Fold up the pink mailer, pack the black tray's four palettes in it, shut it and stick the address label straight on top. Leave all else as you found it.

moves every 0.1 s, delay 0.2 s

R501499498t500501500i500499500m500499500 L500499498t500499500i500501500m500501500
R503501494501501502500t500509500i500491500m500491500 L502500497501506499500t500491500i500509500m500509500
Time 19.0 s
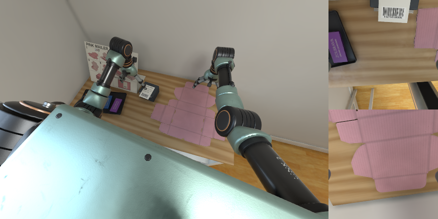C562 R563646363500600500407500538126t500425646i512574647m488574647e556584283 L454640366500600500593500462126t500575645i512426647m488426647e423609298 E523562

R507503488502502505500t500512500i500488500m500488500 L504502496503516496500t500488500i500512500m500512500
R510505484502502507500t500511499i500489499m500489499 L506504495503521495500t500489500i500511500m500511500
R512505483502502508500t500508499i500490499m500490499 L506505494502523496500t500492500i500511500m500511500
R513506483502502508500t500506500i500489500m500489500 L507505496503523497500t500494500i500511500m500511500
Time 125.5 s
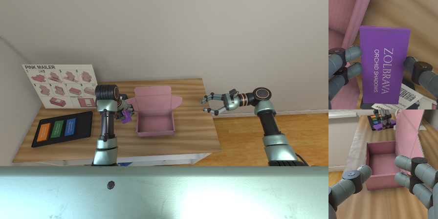C559 R552626332404528499499500600028t500477645i512522646m488522647e604610253 L444652330499600509412504453050t500534645i512467647m488467647e446623250 E500560

B473518462
L497497494501500500500 B463525448
B456529439
L498499497 B452532433
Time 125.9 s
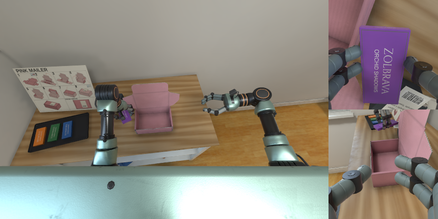C560 R551627330404528498499501600028t500477645i512522646m488522647e603610254 L443652328499600509412503453050t500534645i512467647m488467647e445623248 E500560

B452533432
B454532435
B459528441
B466523450
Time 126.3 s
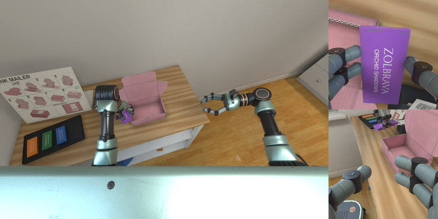C559 R552626332404528499499500600028t500477645i512522646m488522647e603611254 L443652330499600510412504453050t500534645i512467647m488467647e446623251 E500560

B476516465
B487509481
hold
hold
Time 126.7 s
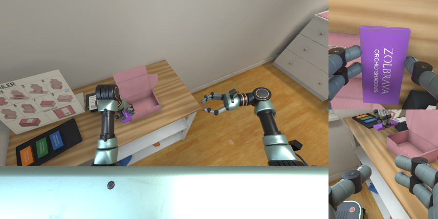C559 R552626333404529499499500600028t500477645i512522646m488522647e604611256 L444652331499600510412504453050t500534645i512467647m488467647e447623252 E500560

hold
hold
hold
hold
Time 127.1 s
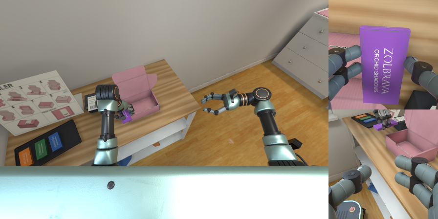C560 R552627332404528499499500600028t500477645i512522646m488522647e603610252 L443652329499600509412503453050t500534645i512467647m488467647e446623249 E500560

hold
hold
hold
L508508524498501500500
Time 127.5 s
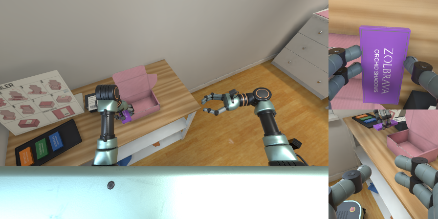C559 R552626332404529499499500600028t500477645i512522646m488522647e604610253 L444652330499600510412504453050t500534645i512467647m488467647e446623250 E500560

L516516546495501500500
L519520552494501500500
L517524547496501500500
L513529535497501499500
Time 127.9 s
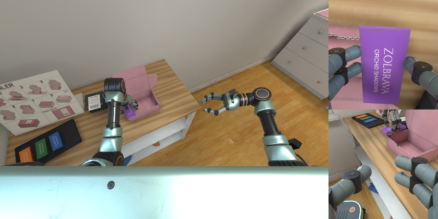C559 R552626332404529499499500600028t500477645i512522646m488522647e604611253 L448657343499600504411501454050t500534645i512467647m488467647e449620261 E500560

L509533522
L505536511500500500500
L502536503
L500530500
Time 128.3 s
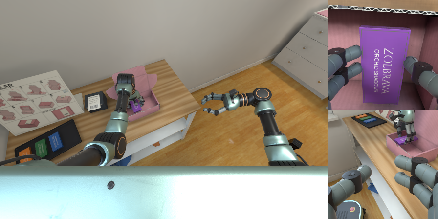C560 R552626331404529499499500600028t500477645i512522646m488522647e604610252 L453671356500600499411500455050t500534645i512467647m488467647e450613276 E500560

L499522499t500493499i500506499m500506499
L499512498t500497500i500502500m500502500
Lt500501500i500499500m500499500
Lt500502500i500498500m500497500
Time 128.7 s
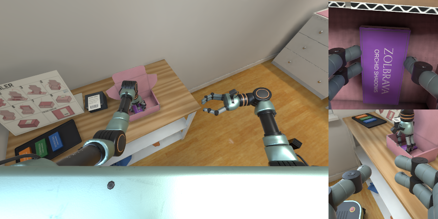C560 R552626332404529499499500600028t500477645i512522646m488522647e604610252 L454683357500600500411500455050t500534645i512467646m488467646e450611278 E500560

R499499499 Lt500503500i500496500m500496500
L499501499t500504500i500495500m500495500
Lt500504499i500494500m500494500
Lt500503500i500494501m500494501
Li500494501m500494501
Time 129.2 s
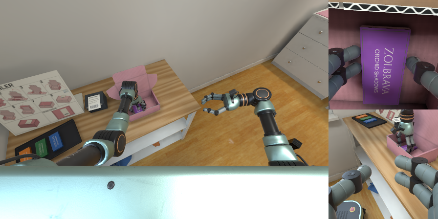C559 R552626332404528499499500600028t500477645i512522646m488522647e604610253 L453683357500600500411500455056t500537646i512465646m488464646e450611279 E500560

hold
L500499498i500496500m500496500
L499485497
L497467497
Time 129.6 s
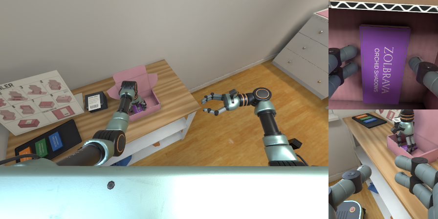C559 R552626332404528499499500600028t500477645i512522646m488522647e604610253 L453683358500600500411500455064t500540646i512460647m488459647e450611279 E500560

L489457494i500502500m500502500
L478459488i500503500m500503500
L464470482
L453482477
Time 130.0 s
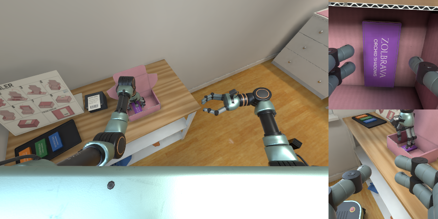C560 R552626331404528499499500600028t500477645i512522646m488522647e604610252 L451671356500600500411500455066t500540646i512458647m488457647e449613276 E500560

L445492473
L442497472
L442500472
L443501471499499500500
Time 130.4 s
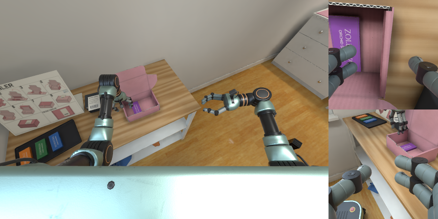C559 R552626332404528499499500600028t500477645i512522646m488522647e604610252 L433662347500600500411500455063t500540646i512460647m488460647e435617268 E500560

L444502471500497500500
L442504471500496500500
L443504471500496500500
L442504470500496500500
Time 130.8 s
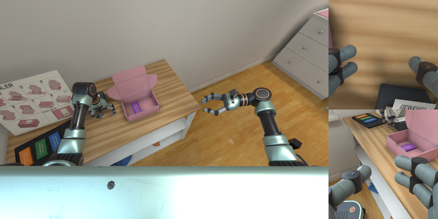C559 R552626332404528499499500600028t500477645i512522646m488522647e604610253 L408663334500600500412500453063t500540646i512460647m488460647e411615255 E500560

L442505470500496500500
L442505470500496500500
L444504471500496500500
L445504472500496500500
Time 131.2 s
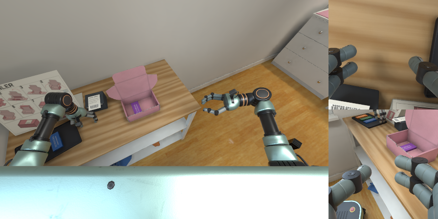C559 R552626332404529499499500600028t500477645i512522646m488522647e604610253 L380666320500600500415500447063t500540646i512460647m488460647e383599239 E500560

L444504471500497500500
L443504470500496500500
L443504470500496500500
L448503473500497500500
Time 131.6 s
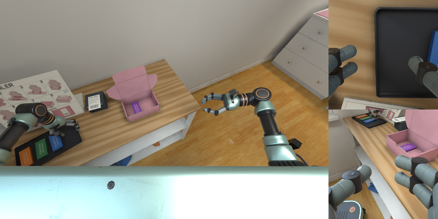C559 R552626332404529499499500600028t500477645i512522646m488522647e604610253 L359668309500600500418500443063t500540646i512460647m488460647e374586234 E500560

L467501482500498501500
L489500493
L500499498
hold
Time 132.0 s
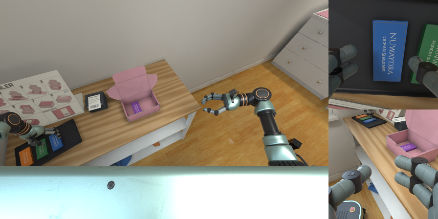C559 R552626332404529499499500600028t500477645i512522646m488522647e604610253 L338669298500600500421500439063t500540646i512460647m488460647e370578233 E500560

L501500499
L497510502500499500500
L493521504
L494523505501499500500
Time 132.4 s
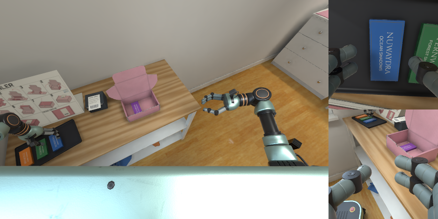C559 R552626332404529499499500600028t500477645i512522646m488522647e604610253 L337670297500600500421500439063t500540646i512460647m488460647e370578233 E500560

L497520503
L499516501
L500513500t500497500i500503500m500503500
L501507499t500495500i500505500m500505500
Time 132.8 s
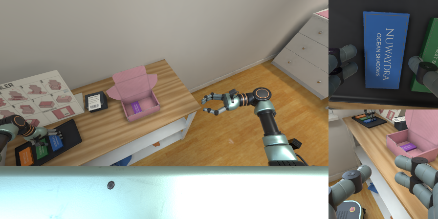C559 R552626332404529499499500600028t500477645i512522646m488522647e604610253 L335680299500600500422500438063t500540646i512460647m488460647e377590240 E500560

L501502499t500495500i500505500m500505500
L500501498t500495500i500505500m500505500
Lt500495500i500505500m500505500
Lt500495500i500505500m500505500
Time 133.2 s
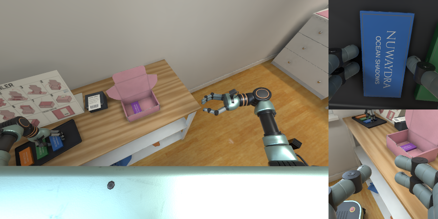C559 R552626332404529499499500600028t500477645i512522646m488522647e604610253 L334683300500600501421500438056t500536646i512463647m488463647e378592241 E500560

Lt500499500i500505500m500505500
L500495498t500497499i500502500m500502500
L500488498t500493498i500504499m500504499
L499479499t500489498i500506499m500506499
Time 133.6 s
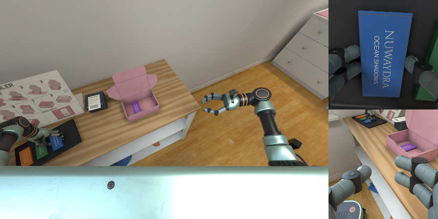C559 R552626332404529499499500600028t500477645i512522646m488522647e604610253 L334682300500600501421500438052t500535646i512466647m488466647e378592241 E500560

L500476499
L502483499i500507499m500507499
hold
hold
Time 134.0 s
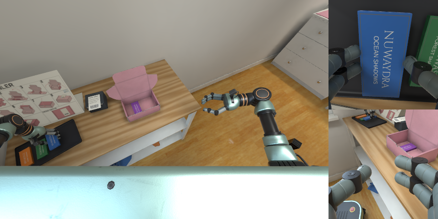C559 R552626332404529499499500600028t500477645i512522646m488522647e604610253 L334675300500600500422500438050t500533645i512466647m488466647e374586237 E500560

hold
hold
hold
hold
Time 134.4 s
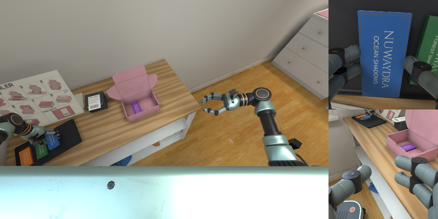C559 R552626332404529499499500600028t500477645i512522646m488522647e604610253 L334674300500600500422500438050t500533645i512466647m488466647e374585237 E500560

L502498498
hold
hold
L500498500
hold
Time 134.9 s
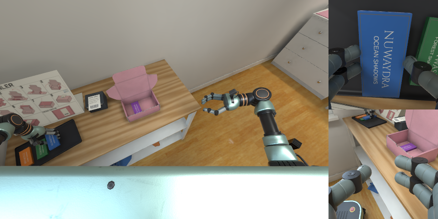C559 R552626332404529499499500600028t500477645i512522646m488522647e604610253 L335674299500600500422500438050t500533645i512466647m488466647e373585236 E500560

L511497504
L534493515500502500500
L551490525500504500500
L556490528500504500500
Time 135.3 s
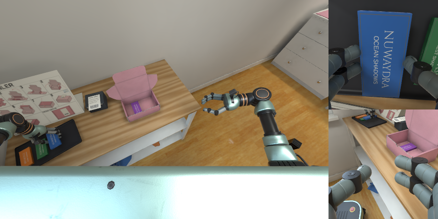C559 R552626332404529499499500600028t500477645i512522646m488522647e604610253 L341673303500600500421500439050t500533645i512466647m488466647e374586236 E500560

L557489528500504500500
L556489527500504500500
L556489528500504499500
L556490528500504499500
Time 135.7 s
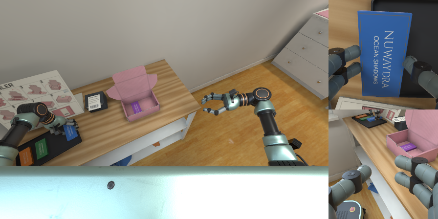C559 R552626332404529499499500600028t500477645i512522646m488522647e604610253 L362669314499600500418500443050t500533645i512466647m488466647e378592237 E500560

L555490527500504500500
L556490528500505500500
L556490528500505500500
L555490527500504500500
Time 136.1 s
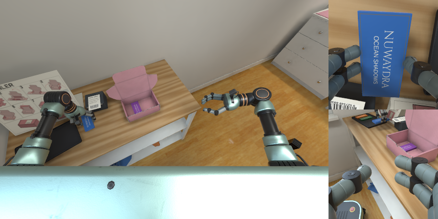C559 R552626332404529499499500600028t500477645i512522646m488522647e604610253 L386665327500600500414500449050t500533645i512466647m488466647e391605246 E500560

L556491527500503500500
L555493526500503500500
L557494527
L556496527501501500500
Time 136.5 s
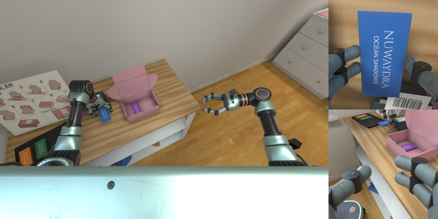C559 R552626332404529499499500600028t500477645i512522646m488522647e604610253 L414662341500600500411500454050t500533645i512466647m488466647e418616263 E500560

L556499526
L555502525
L551507523
L542517519
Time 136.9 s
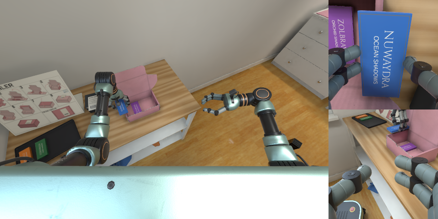C560 R552626332404529499499500600028t500477645i512522646m488522647e604610252 L435661352500600500411500455050t500533645i512466647m488466647e434615272 E500560

L530526514
L516531507
L506531503
L501525500
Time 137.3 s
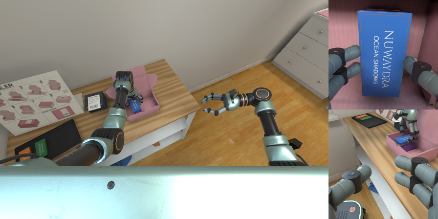C560 R552626332404528499499500600028t500477645i512522646m488522647e604610252 L451670360499600500411499455050t500533645i512466647m488466647e448611280 E500560

L499516499t500495499i500504499m500504499
L499506499t500499500i500501500m500501500
Lt500501500i500499500m500499500
Lt500503500i500497500m500497500
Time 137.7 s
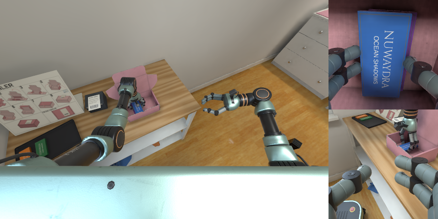C560 R552626331404529499499500600028t500477645i512522646m488522647e604610252 L452680361500600500411500455050t500533645i512466647m488466647e449609282 E500560

Lt500503500i500496500m500496500
Lt500506500i500495500m500495500
Li500497500m500497500
hold
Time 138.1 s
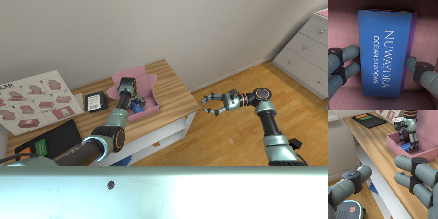C559 R552626332404528499499500600028t500477645i512522646m488522647e604610252 L452680361500600500411500455057t500536646i512463647m488463647e449609282 E500560

hold
hold
L499492498
L497476497
L492464495
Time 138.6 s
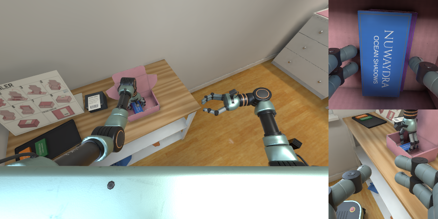C560 R552626332404528499499500600028t500477645i512522646m488522647e604610252 L452680361500600500411500455063t500541646i512461647m488461647e449609282 E500560

L482462491
L471470485
L458481479
L449490475
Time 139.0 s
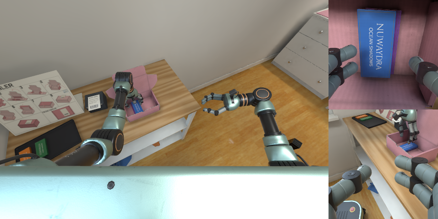C560 R552626332404528499499500600028t500477645i512522646m488522647e604610252 L448667359500600501411500455063t500541646i512461647m488461647e447612278 E500560

L445496474
L445499473
L447501472
L448502471499499500500
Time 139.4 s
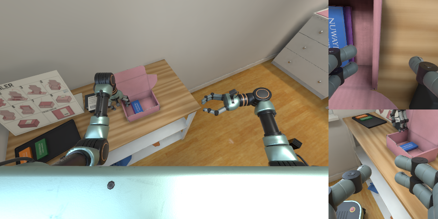C559 R552626332404528499499500600028t500477645i512522646m488522647e604610252 L428662349500600501411500455063t500541646i512461647m488461647e431616270 E500560

L448502470
L447502469500498500500
L449503469
L448504468500498500500
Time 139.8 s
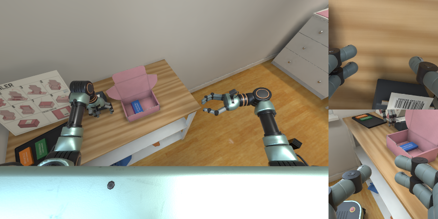C559 R552626332404528499499500600028t500477645i512522646m488522647e604610253 L405662336500600500411500454063t500541646i512461647m488461647e409614257 E500560

L449503468500497500500
L450503468
L450503469500498500500
L449503469500498500500
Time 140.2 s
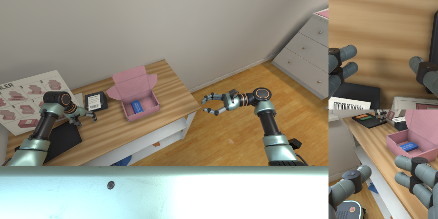C559 R552626332404529499499500600028t500477645i512522646m488522647e604610253 L382664322500600500413500451063t500541646i512461647m488461647e387602242 E500560

L448503468500498500500
L449503467500498500500
L449502468500498500500
L449502468500498500500
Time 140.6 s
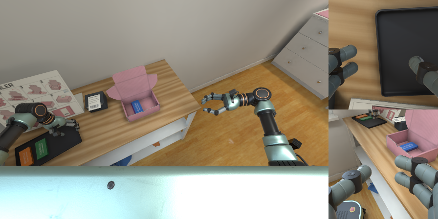C559 R552626332404529499499500600028t500477645i512522646m488522647e604610253 L360666308500600500414500449063t500541646i512461647m488461647e373584233 E500560

L449503468500498500500
L451503469500498500500
L450503468500497500500
L459502473
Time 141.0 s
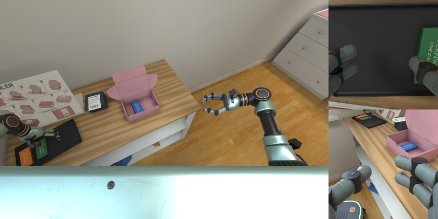C559 R552626332404529499499500600028t500477645i512522646m488522647e604610253 L338668294500600500416500446063t500541646i512461647m488461647e367571231 E500560

L481501486
L497499496
hold
hold
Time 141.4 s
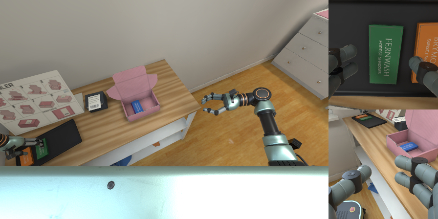C559 R552626332404529499499500600028t500477645i512522646m488522647e604610253 L321669284501600500417501444063t500541646i512461647m488461647e368572231 E500560

L501499499
L500500500
L496507504500500501500
L492516508
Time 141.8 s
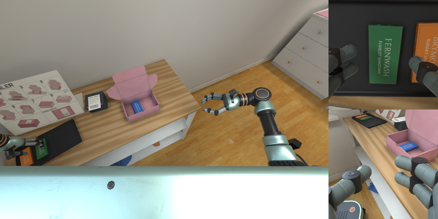C559 R552626332404529499499500600028t500477645i512522646m488522647e604610253 L321669284500600500417500444063t500541646i512461647m488461647e367572231 E500560

L492522510
L494522509
L497519506
L500515501
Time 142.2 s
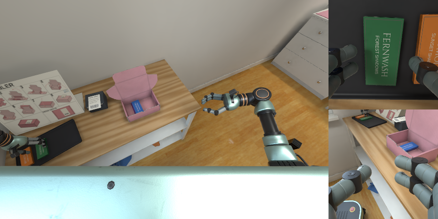C559 R552626332404529499499500600028t500477645i512522646m488522647e604611253 L318675287500600500417500444063t500541646i512461647m488461647e373583239 E500560

L501510499t500495500i500505500m500505500
L501504499
Lt500495500i500505500m500505500
L500501498t500495500i500505500m500505500
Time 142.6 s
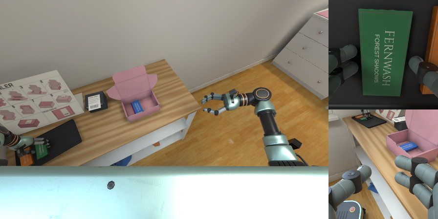C559 R552626332404529499499500600028t500477645i512522646m488522647e604610253 L318683288500600500417500444062t500540646i512461647m488461647e377588248 E500560

Lt500495500i500505500m500505500
Lt500495500i500505500m500505500
L499498498t500499500i500501500m500501500
L499491498t500495499i500503500m500503500
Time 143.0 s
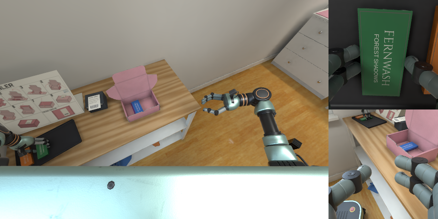C559 R552626332404529499499500600028t500477645i512522646m488522647e604610253 L317683289500600500417500444052t500534646i512465647m488465647e377589249 E500560

L499482498t500492498i500505499m500505499
L501476498t500490498i500507499m500507499
L502480499
L502489499i500508499m500508499
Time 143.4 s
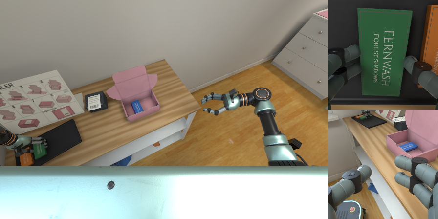C559 R552626332404529499499500600028t500477645i512522646m488522647e604610253 L317678288500600500417500444050t500533646i512466647m488466647e375587244 E500560

Lt500491498
hold
hold
L501498499
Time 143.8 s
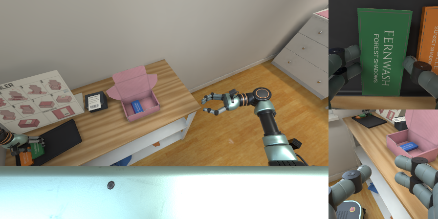C559 R552626332404529499499500600028t500477645i512522646m488522647e604610253 L318674288500600500417500444050t500533645i512466647m488466647e373584240 E500560

L504497501
L521495510500501500500
L540494520500502500500
L552493526500502500500
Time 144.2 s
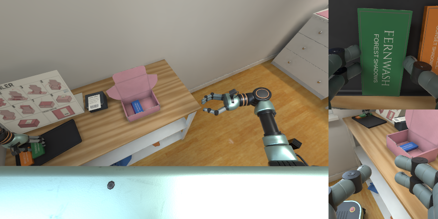C559 R552626332404529499499500600028t500477645i512522646m488522647e604610253 L321674291500600500417500444050t500533645i512466647m488466647e372583238 E500560

L555491527500502500500
L557491529500502500500
L557492529500502500500
L557491530501502499500
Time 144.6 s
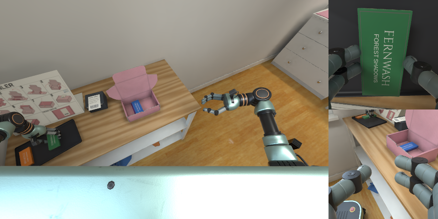C559 R552626332404529499499500600028t500477645i512522646m488522647e604610253 L344671303499600499415499447050t500533645i512466647m488466647e373584234 E500560

L555491529501502499500
L557492529500503499500
L556492528500503500500
L556492529500502500500
